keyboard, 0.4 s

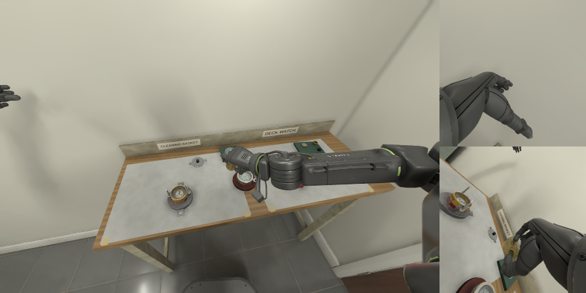R 38 397 320, -18 89 42, -78 -39 49, 19, tips 14 17 91, 14 60 92, 6 38 53, -8 36 47, -19 35 43. L -515 154 348, 55 22 81, 83 -3 -56, 81, tips 13 10 103, 18 -89 104, 3 -90 105, -11 -90 102, -24 -88 86. Base. Camera 520, 0 69 72, 100 0 0

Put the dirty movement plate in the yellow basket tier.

R> a89 f4 s25 k12 q4 l5 x15 L> a1
